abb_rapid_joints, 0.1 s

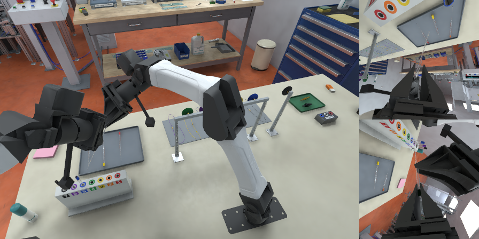R joints 36 35 60 48 30 16, 357 103 216, -26 88 -40, -51 22 83, 6. L joints 38 -22 115 43 99 -2, 316 134 192, 63 -30 -71, 54 83 14, 18. Camera -82 -20 647, 68 -17 -72, -24 -97 0
T_ROB_R: MoveAbsJ [35.7,35.1,59.8,48.2,29.9,16.0], vmax, fine, tool0;
T_ROB_R: g_MoveTo 6.4;
T_ROB_L: MoveAbsJ [38.3,-22.2,115.1,43.4,99.2,-1.8], vmax, fine, tool0;
T_ROB_L: g_MoveTo 18.3;

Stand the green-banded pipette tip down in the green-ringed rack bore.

T_ROB_R: g_MoveTo 5.0;
T_ROB_L: g_MoveTo 22.3;
